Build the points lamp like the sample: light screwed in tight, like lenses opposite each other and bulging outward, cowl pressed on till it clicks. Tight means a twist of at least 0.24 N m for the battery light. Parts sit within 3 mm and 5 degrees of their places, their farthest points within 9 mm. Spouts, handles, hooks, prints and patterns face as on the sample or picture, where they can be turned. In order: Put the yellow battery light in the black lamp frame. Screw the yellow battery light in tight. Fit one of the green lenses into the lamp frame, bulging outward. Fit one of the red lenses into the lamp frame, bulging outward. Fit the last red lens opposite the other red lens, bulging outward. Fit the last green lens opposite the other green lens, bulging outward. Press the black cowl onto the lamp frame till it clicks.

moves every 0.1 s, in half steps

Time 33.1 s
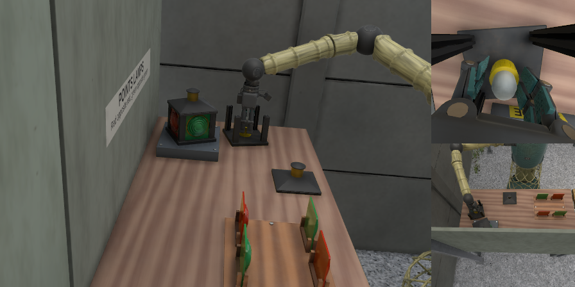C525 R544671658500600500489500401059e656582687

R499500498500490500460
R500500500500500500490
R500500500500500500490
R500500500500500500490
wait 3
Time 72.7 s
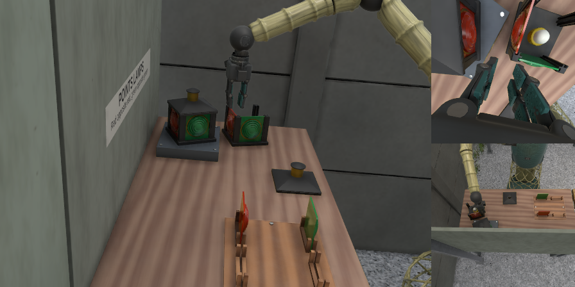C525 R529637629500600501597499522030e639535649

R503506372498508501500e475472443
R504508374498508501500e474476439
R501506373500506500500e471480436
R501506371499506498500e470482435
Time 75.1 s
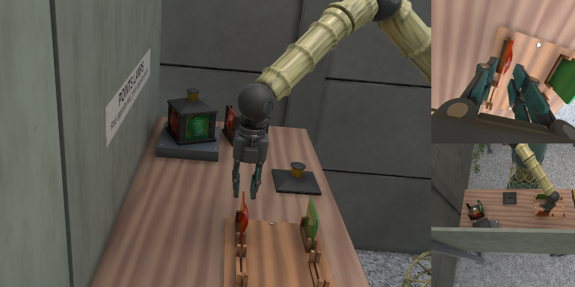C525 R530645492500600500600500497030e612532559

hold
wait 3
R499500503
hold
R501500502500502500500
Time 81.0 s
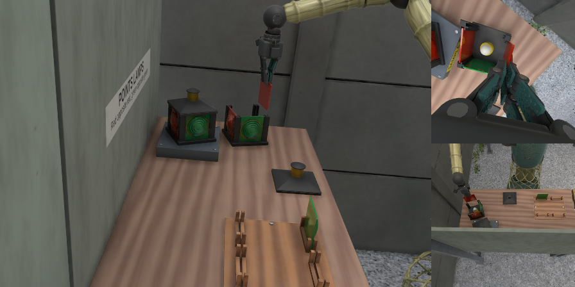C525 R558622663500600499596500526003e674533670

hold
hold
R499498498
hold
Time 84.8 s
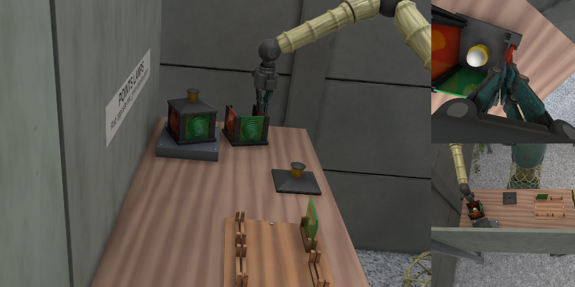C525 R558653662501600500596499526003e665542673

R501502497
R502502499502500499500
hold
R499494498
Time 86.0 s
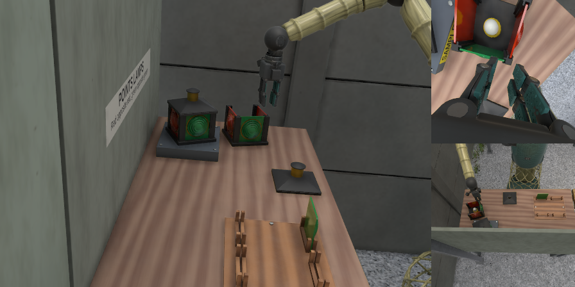C525 R560637641500600501597499523030e667530664

R513506375500506500500e472466451
R514508372498508501500e469466448
R515508374497508499500e467468444
R514506372497506499500e465468439
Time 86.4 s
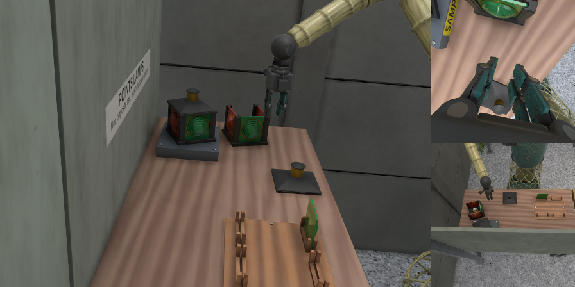C525 R563639614500600501598499518030e660522652

R512506373498506501500e463470435
R513506375498508501500e462472431
R515506374498508501500e462474427
R514506372498506501500e461476423
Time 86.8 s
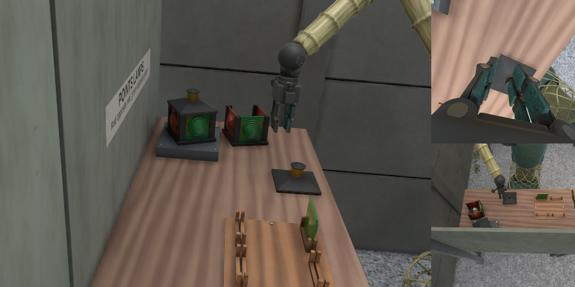C525 R566640587500600501599500512030e652515636

R515508374499506498500e462480420
R513508375497508499500e462482416
R513508375498508501500e464484415
R514506372498506501500e465486413
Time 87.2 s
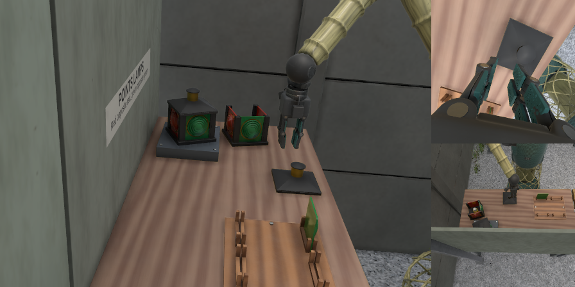C525 R569642563500600501600499508030e644511617

R514506372498506501500e468490409
R512506373498506501500e471492406
R515506374498508501500e473496405
R515506374497508499500e476500406
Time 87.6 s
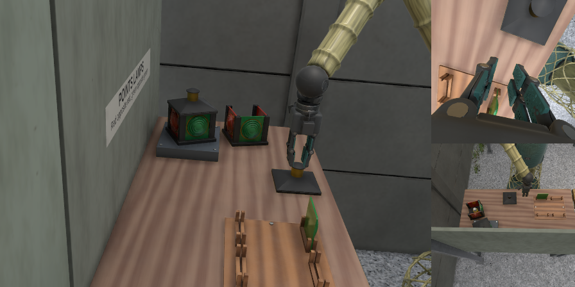C525 R572643533500600502600500502030e638508596

R512506373497506499500e478502406
R513508375498506501500e480506407
R512506383498506501500e484508416
R511504397e488510425
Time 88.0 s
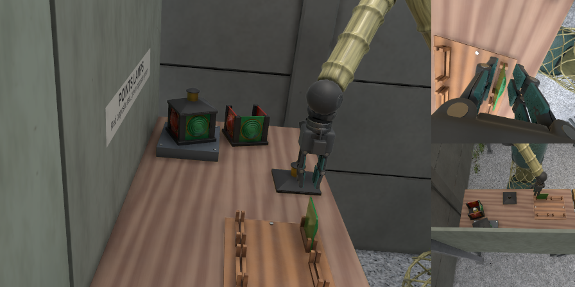C525 R575645506500600501600500497030e633509575

R508502417e491508439
R507504435e492508454
R503502454e495506470
R505502468e496506480
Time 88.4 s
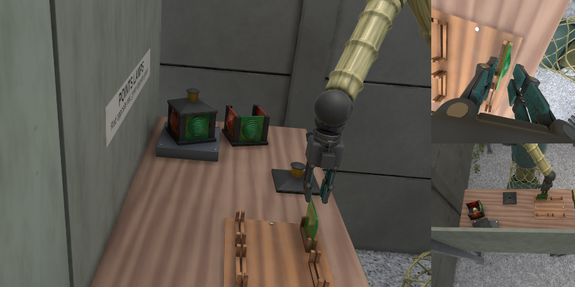C525 R576646492500600501600500497030e632511564

R500500485e499502492
R500500496e499500498
Re499500503
hold
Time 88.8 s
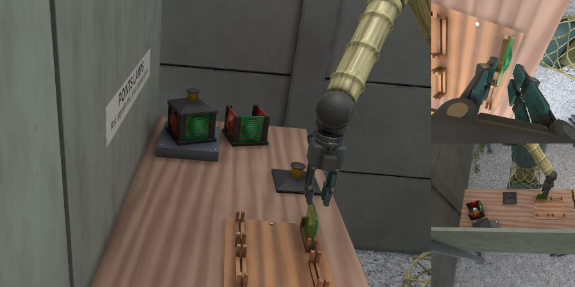C525 R576646490500600501600500497030e632511563

hold
hold
R501500502500502500500
hold
hold
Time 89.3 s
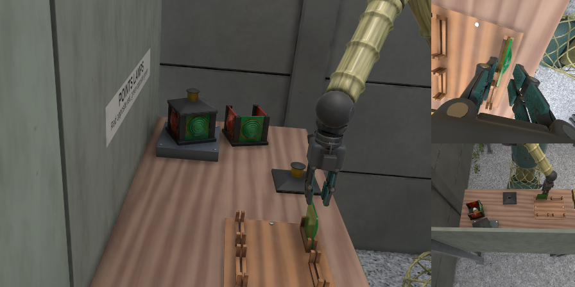C525 R576646490500600501600500496030e632511563

R501502502
R500512506500498500500
R500524511498496501500
R499532509
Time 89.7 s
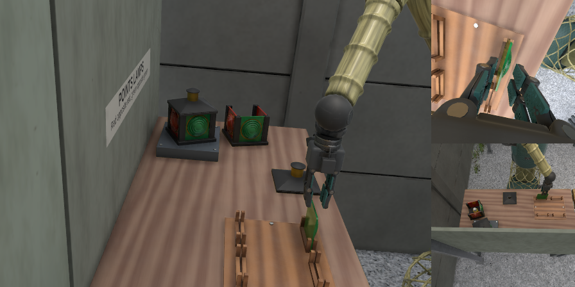C525 R576648491500600500600500497030e631512563

R500530504
R502524499e489510494
R502516499501500502470e492508497
Re496504500
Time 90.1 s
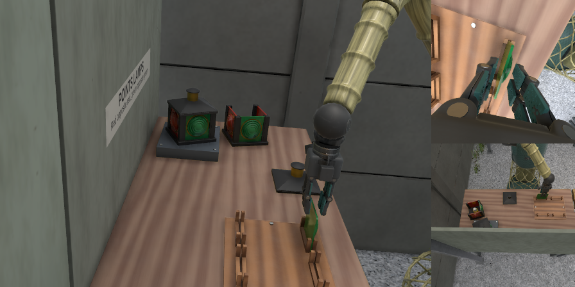C525 R576654492500600500600500498029e628514562

R500502500500498500500
hold
R502500499500500500500
hold
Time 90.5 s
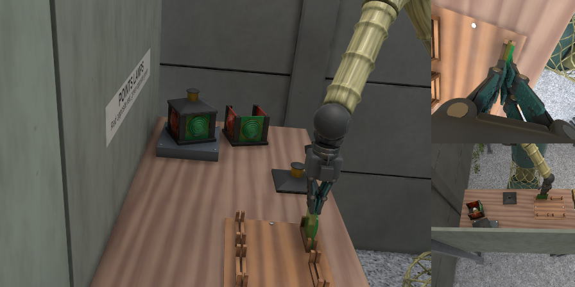C525 R576654492499600500600501498003e628514562

hold
R500482500
R500462500
R502436499
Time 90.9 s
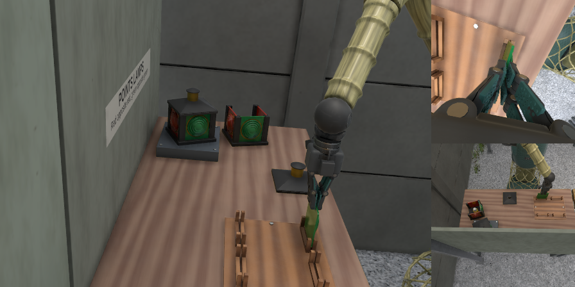C525 R576649492499600500600501498003e630513563

R501416504
R497410519500498500500e531472550
R490414540499494498500
R483434576499484498500
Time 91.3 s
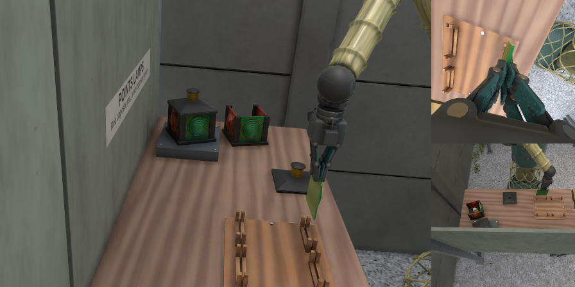C525 R575631498500600500600500502003e637506573

R477454606500474500500e513498609
R474472620500466500500e505510623
R474484624502462499500e503518621
R474488624502462499500e506524618
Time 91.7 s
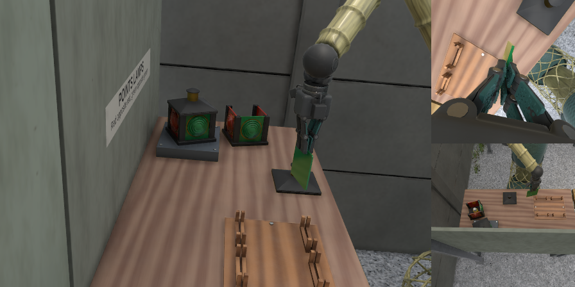C525 R570625524500600500596500527003e639508598

R474488624500460500500e512528618
R474488624500460500500e515532614
R474488624503460501500e517536609
R474490624503460501500e520540606
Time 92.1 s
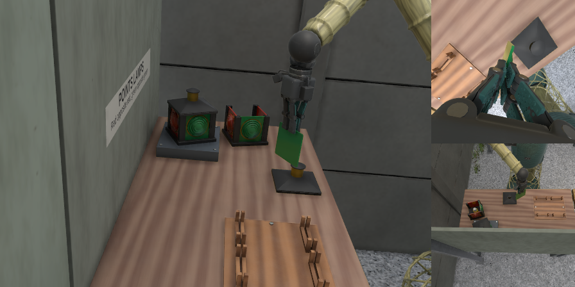C525 R564622550500600500584500554003e643514624

R474490624502460499500e524542600
R475488626502460499500e527544595
R475488626502460499500e527546590
R473486622500462500500e529544583
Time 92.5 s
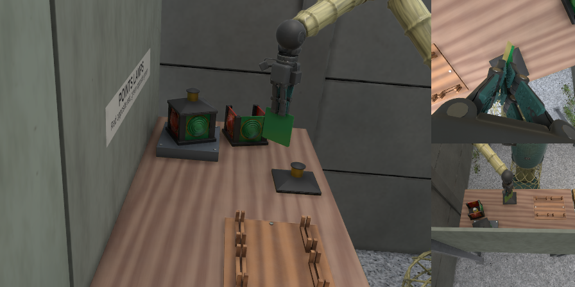C525 R559620578500600500564500577003e648524645

R473488622500460500500e530546576
R474488624503460501500e529546568
R474488624503460501500e527546563
R474486624502460499500e525544557
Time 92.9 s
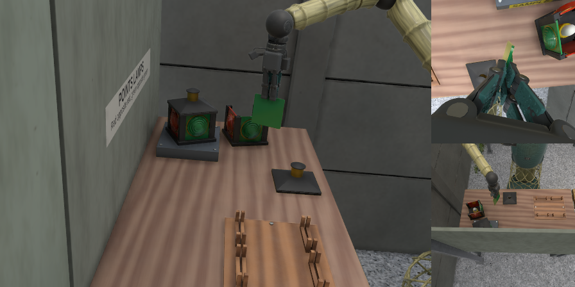C525 R554617604500600499539500592003e655534661

R474488624502460499500e522542551
R473488622503460501500e520540546
R473488622503462501500e520538539
R473488622503462501500e515538533
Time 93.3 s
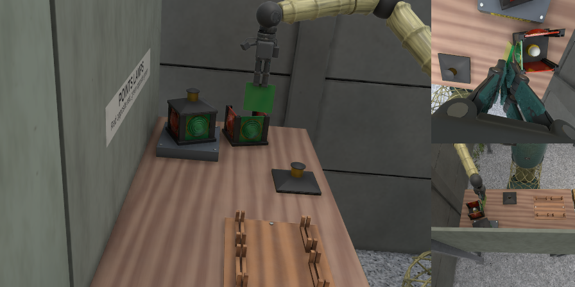C525 R549615628500600500514500599003e660544671

R473486622503460501500e509536529
R473486622503460501500e505532524
R474490620501462502500e501528519
R477500610503470501500e495528515
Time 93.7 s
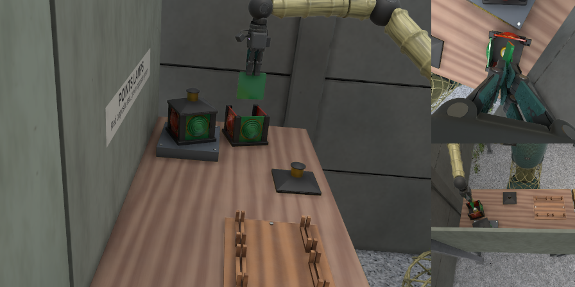C525 R543613658500600500482500598003e661551677

R478510597503478501500
R482524574503486501500
R489536547
R494536524502498499500
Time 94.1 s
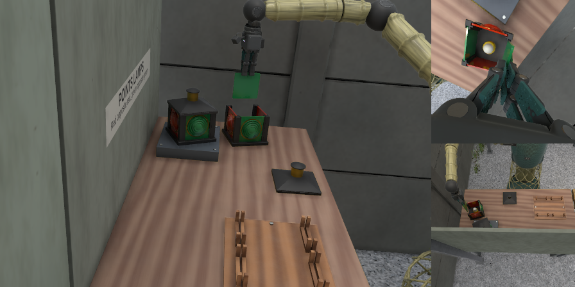C525 R540619673500600500474500597003e660556679

R497526508500498500500
R497514499
hold
R501496497
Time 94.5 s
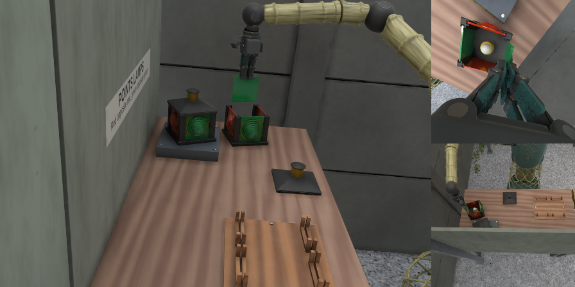C525 R540623673500600500473500596003e659558680

hold
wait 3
R500496496
hold
hold
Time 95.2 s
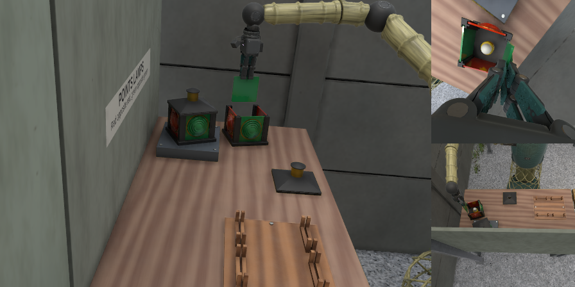C525 R540622673500600500473500596003e659558680

hold
R499508498
R497518497502502499500e495514504
R497524497e497512503
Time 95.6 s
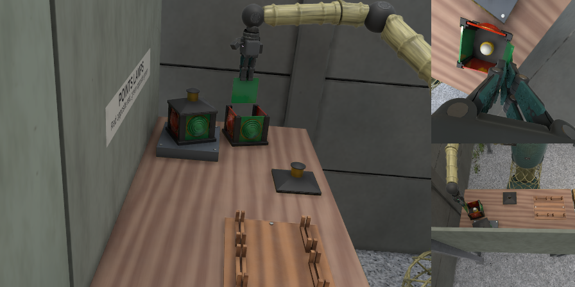C525 R539624673500600500474500596003e659559680

R499524498
R501528497
R501538497
R501554497
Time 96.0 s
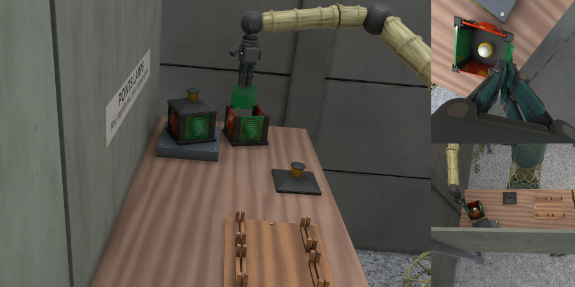C525 R539632673500600501474499597003e658561680

R502566499e496526510
R500568500e496530510
R500562500e495528509
R501550497e495518504
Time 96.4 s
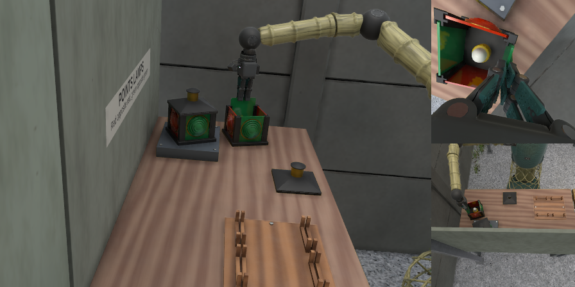C525 R539646673500600501474499597003e656567682

R501534497501500502500
R501520497
R501512497
R501504497
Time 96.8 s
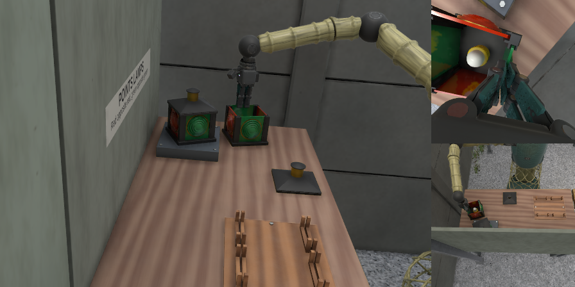C525 R539652673500600501474499597003e656568683

hold
hold
R499500498500500500520
hold
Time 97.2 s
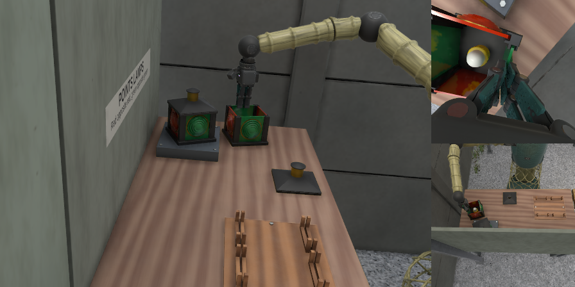C525 R539653673500600501474499596009e655568682

hold
R502496499
R502478499
R502458495
